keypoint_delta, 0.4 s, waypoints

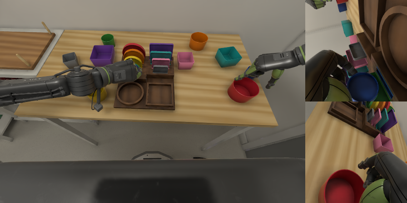R 391 417 319, -2 100 -3, -94 0 33, 71, tips 15 -12 123, 15 104 124, 6 44 74, -10 40 66, -21 39 59. L -92 416 387, 4 50 86, -100 0 5, 36, tips 16 -12 124, 15 -82 125, 6 -45 62, -10 -43 56, -22 -41 51. Base. Head -1 61. Camera 509, 0 87 49, 100 0 0

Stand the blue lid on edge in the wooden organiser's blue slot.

R500500500496500502504500499t500501501i500502499m500500500r500500500l501499499 L498532489514457518483458520t501479497i501522497m500500500r500501500l501501501 B500500500 E501500
